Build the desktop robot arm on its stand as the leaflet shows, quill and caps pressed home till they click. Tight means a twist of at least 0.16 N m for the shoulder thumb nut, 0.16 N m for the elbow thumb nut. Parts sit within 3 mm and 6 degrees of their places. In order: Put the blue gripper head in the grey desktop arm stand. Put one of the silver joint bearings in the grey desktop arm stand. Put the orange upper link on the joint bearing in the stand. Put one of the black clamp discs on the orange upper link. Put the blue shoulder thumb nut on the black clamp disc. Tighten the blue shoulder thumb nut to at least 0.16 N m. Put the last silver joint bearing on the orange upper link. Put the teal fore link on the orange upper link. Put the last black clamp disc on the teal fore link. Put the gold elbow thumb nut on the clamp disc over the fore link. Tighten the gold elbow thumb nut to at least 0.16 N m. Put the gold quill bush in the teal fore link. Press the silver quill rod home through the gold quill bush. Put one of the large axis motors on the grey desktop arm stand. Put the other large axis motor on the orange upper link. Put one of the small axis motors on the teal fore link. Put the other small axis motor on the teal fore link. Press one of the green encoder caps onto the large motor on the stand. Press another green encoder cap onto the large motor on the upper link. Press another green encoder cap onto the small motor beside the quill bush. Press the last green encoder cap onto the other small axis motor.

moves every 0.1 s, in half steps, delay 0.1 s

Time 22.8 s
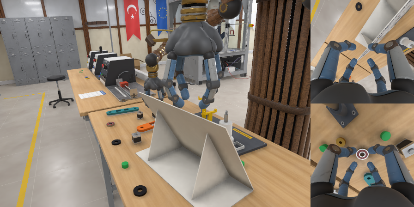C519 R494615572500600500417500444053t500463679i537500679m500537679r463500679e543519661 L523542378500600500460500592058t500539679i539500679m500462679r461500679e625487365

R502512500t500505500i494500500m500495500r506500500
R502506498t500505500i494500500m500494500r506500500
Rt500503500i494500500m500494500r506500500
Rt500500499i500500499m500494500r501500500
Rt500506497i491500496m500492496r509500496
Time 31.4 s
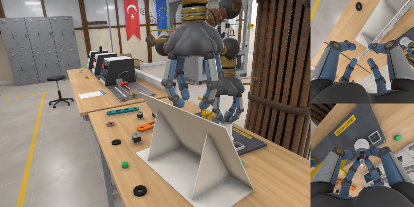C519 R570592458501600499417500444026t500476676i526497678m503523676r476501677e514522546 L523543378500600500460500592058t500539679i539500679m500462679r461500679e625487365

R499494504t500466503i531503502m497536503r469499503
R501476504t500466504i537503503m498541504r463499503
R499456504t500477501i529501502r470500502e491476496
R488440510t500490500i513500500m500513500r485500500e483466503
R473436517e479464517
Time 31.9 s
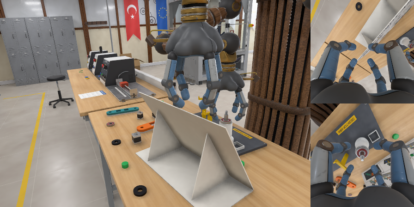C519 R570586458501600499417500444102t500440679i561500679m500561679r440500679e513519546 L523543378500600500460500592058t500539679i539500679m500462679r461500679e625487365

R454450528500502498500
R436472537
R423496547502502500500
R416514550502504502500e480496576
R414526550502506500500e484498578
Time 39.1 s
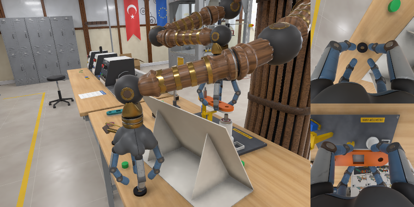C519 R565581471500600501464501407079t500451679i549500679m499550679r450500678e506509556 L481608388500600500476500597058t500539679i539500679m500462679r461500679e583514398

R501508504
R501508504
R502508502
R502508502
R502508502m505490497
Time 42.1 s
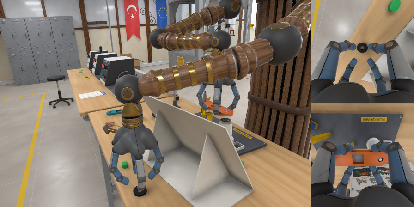C519 R565586471500600501465501406079t500450679i549499679m499549678r450500679e507512556 L481608388500600500476500597058t500539679i539500679m500462679r461500679e583514398

R502506502
R502508502
R502508502
R502508502
R502510502
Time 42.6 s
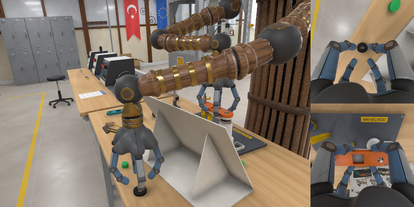C519 R565588471500600501465501406079t500450679i549499679m499549678r450500679e507513556 L481608388500600500476500597058t500539679i539500679m500462679r461500679e583514398

R502510502
R502508502
R502508502
hold
hold
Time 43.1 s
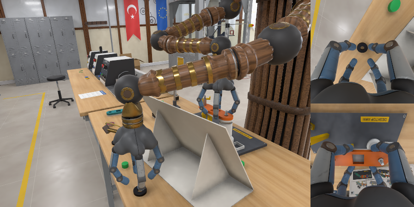C519 R565591471500600501465501406079t500450679i549499679m499549678r450500678e508515557 L481608388500600500476500597058t500539679i539500679m500462679r461500679e583514398

R502498502
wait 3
R502496502
hold
R502498502
hold
R502500502t499507498i492504498m504492498r510496498 Lt500498500i499500500m500501500r501500500
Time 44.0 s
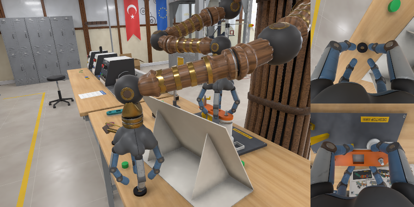C519 R565591471500600501465501406079t500450679i549499679m499549678r450500678e508515556 L481608388500600500476500597058t500539679i539500679m500462679r461500679e583514398

Rt500503499i496502499m503496499r504498499 L504512503t500495500i495500500m500505500r505500500
Rt500499500i501500500m500501500r500499500 L504530501t500495500
Rr499500500 L504538503t500495500i495500500m500505500r505500500
Rt500498500i502500500m501502500r499499500 L502532502t500495500i495500500m500505500r505500500
Rt500498500i503501500m501502500r498499500 L502522500t500495500i495500500m500505500r505500500
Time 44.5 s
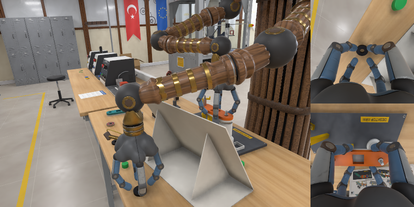C519 R565591471500600501465501406082t500449679i550498679m498551678r448500679e508515556 L481615388501600500476500597046t500533679i534500679m500467679r466500679e582516400

Rt500496500i504501500m501504500r496499500 L504514503t500495500i495500500m500505500r505500500
Rt500496500i504501500m501504500r496499500 L504506503t500495500i495500500m500505500r505500500
Rt500495500i502500500m500502500r496499500 Lt500500499i495500500m500505500r505500500
Lt500498499i498500499m500502499r502500499
Rm500499500 Lt500494497i492500496m500508496r508500496
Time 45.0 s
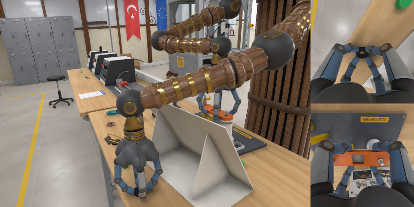C519 R565591471499600501465501406091t500444679i554499679m499555678r445500679e508515556 L482618388500600500476500597036t500528679i528500680m500472680r472500680e581518402

Rr497499500 Lr507500496
hold
Lm500505498r505500498
Lt500498500i494500498m500505498r506499498
Rt500500501r500498500 Lt500497499i493500497m500506497r507499497
Li492500496m500508496r508499496
Rr501498500 Lt500496498i491500496m500509496r509500496
Rt500501500 Lt500495498i490500495m500510495r510500495
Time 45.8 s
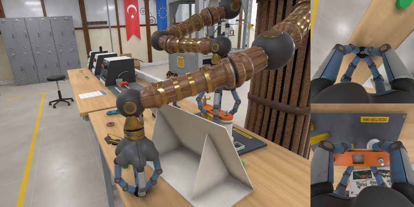C519 R565591471500600501465501406090t500444679i554499679m499554678r442500679e508515556 L481618388500600500476500597026t500522677i524500677m500476677r476501677e581518402

R500498502t500502500i499501500m501500501r500499500 Lt500494497i489500494m500511494r512500494
R499484504t500508499i493501500m501495500r506500500 Li487500494m500512494r513499494
R499464504t500513499i488501500m501489500r512500500 L501498504t500493496i486500493m500513493r514500493
R487442504500496500500t500513500i488500500m500488500 L503482505i485500492m500514492r515500492
R471428505500490500500t500511500i503500500m500502500r512501500e481454513 L503460505t500491495i484500491m500516491r516500491
R449440511500482500500t500505500r511501500e478452531 L502430502i483499491r517499491e503468480
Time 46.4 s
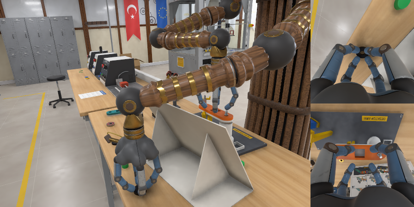C519 R563582471499600501467501406067t500457679i543500679m500544679r453499679e507511557 L481615388500600500476500597026t500522677i524501677m500476677r476501677e582518401

R428466516500474500500t500504500r505500500e479462547 L502408502t500489494i482499490m500517491r518499490e504456476
R413492519500470498500r504500500e483476560 L502394502i481499489m500518490r519499489e502452478
R405514522500466500500t500507497i486500496m500487497r509500496e487486563 L501390504t500488493i480499488m500520489r520499488e499452482
R411528533500462500500t500501500i499500500m500499500r501500500e490492567 L501390504t500487493i478499488r521499488e497452485
R423534547500458500500t500499501i496500501m500496501r500500501e493494572 L502390502t500486492i477499487m500521487r522499487e494450489
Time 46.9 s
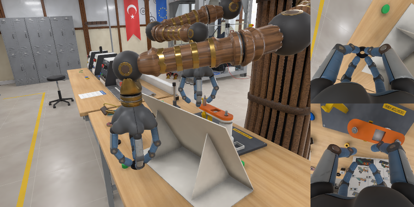C519 R541578476500600501494501400061t500465677i545500677m500546678r465500677e502502570 L481590388499600499476501597026t500522677i525501677m500477677r476501677e586507392

R438536562498456502500i495500502m500495502e496496579 L503390505i476499486m500523487r523499486e493450493
R454538575498454502500t500503499i495500499m500495499r504500499e499498585 L509390508t500485491i475499485m500524486r524500485e495450491
R469540584500452500500t500513494i481500493m500481493r520500492e503498586 L518394515500502498500t500484491i474499485m500525485r525500485e502452488
R480540588500454500500t500499500i496500500m500495500r499500500e505496584 L526400523t500484490i473499484m500526484r526499484e508456487
R488538591500454500500i499500502e509492585 L538412529502504500500t500483490i472499483m500527483r527499483e518468479
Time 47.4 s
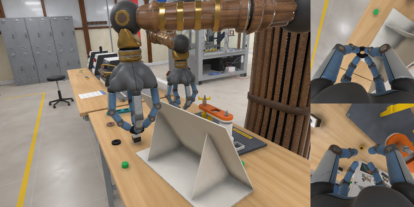C519 R527589495500600500538500407044t500471676i534500676m500535676r473500675e502501593 L484561390500600499477501597026t500522677i525501678m500477677r476501677e589493385

R496538593500454500500e512490583 L548426539502506498500t500482489i471499482r528499482e526476478
R500536593500456502500t500497501 L561442547500506498500t500481489i470499481m500529482r529500482e530484477
R502536594500456500500 L571458557500508498500t500481488i469499480m500530481r530500481e537496476
R504536594502456500500 L578474565502510498500t500480488m500531480r531500480e539502476
R504536594502456500500 L582488567502510498500t500479487i467499478m500531479r532500479e543510477
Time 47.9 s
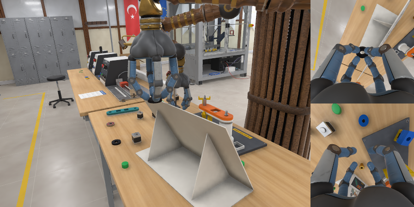C519 R527599521500600499573499432055t500463679i537500679m500538679r463500679e506497616 L500545402499600499483501598026t500522677i525501678m501477677r476500677e600487377

R502536590500458500500 L583500568503508496500i466499477m499532478r533500478e538520482
R504532582500462500500 L583508570503508496500e537522484
R503524565502470500500 L583510570503510496500e533522488
R502518547502480500500 L583510568502510498500e531490485
R502510525500488500500 L583512568502510498500e531474483
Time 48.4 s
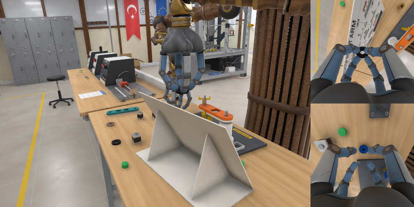C519 R528608542500600499592500462055t500463679i537500679m500538679r463500679e512491634 L522546421499600499492501600026t500522677i525501678m500477677r476500677e612491371

R503502509500496500500 L585510568503510496500e526494488
L585512568503508496500e521514494
L583512568502508498500e517518497
L583516568502510498500e515518497
L583522568502510498500e508522501
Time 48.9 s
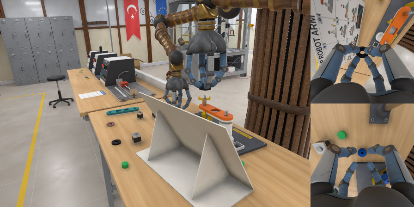C519 R528609544500600499594500465055t500463679i537500679m500538679r463500679e513490636 L545549438499600499500501600026t500522677i525501678m500477677r476500677e620490367

L582530565500510498500e504526503
L578538563500508498500e501530504
L569552557502508498500e501538508
L560564549502508498500
L545572534
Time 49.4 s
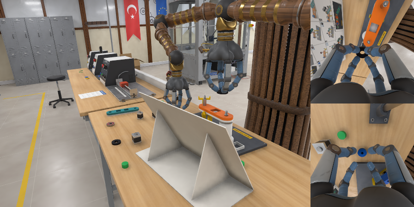C519 R528609545500600499594500465055t500463679i537500679m500538679r463500679e513490636 L566560454499600499509501600026t500522677i525501678m500477677r476500677e622497367

L527578521502502498500
L514566511e509536508
L508548503
L504524501
L502508500
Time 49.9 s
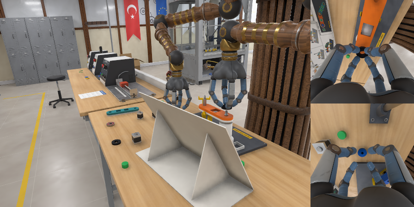C519 R528609544500600500594500465055t500463679i537500679m500538679r463500679e513490636 L571578458500600500510500599026t500522677i525501678m500477677r476500677e624508369

hold
L502498500
hold
hold
hold
R502498498 L502500498
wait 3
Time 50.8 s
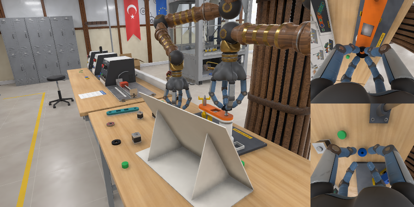C519 R528609544500600500594500465055t500463679i537500679m500538679r463500679e513490636 L571578458500600500510500599026t500522677i525501678m500477677r476500677e625509369

L502500498
L501500496498500502500
L500504498
L502508500
L504510501
L504510501
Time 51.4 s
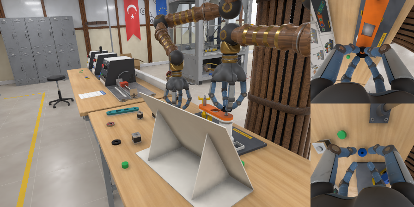C519 R528609544500600499594500465055t500463679i537500679m500538679r463500679e513490636 L571580458499600499510501599026t500522677i525501678m500477677r476500677e625509369

L502510500
L502510500
L502510500
L502510500
L502510500
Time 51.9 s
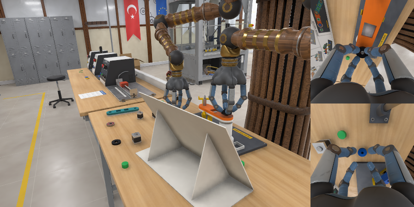C519 R528609544500600499594500465055t500463679i537500679m500538679r463500679e513490636 L571583458499600499510501599026t500522677i525501678m500477677r476500677e626511370

L502510500
L502508500
L502504500
hold
hold
R502518498t500503500i496500500m500497500r503500500 Li467499478
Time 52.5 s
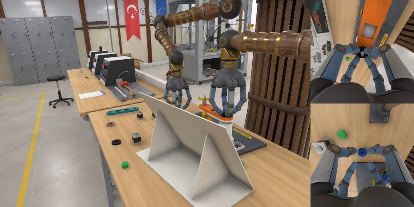C519 R528609544500600499594500465055t500463679i537500679m500538679r463500679e513490636 L571585458499600499510501599026t500522677i525501678m500477677r476500677e626513370

R502538498t500505500i495500500m500495500r504500500 Lt500488492i478499486m500521487r522500487
R502538500t500505500i495500500m500495500r504500500 Lt500503499i497499497m500502497r503500497
R502530500t500505500i495500500m500495500r504500500 Lt500512502i509499501m499489501r490500501
R502520500t500505500i495500500m500495500r504500500 Lt500514503i512499502m499487503r488499502
R502512500t500505500i494500500m500495500r504500500 Li512499503m500487504r487499503
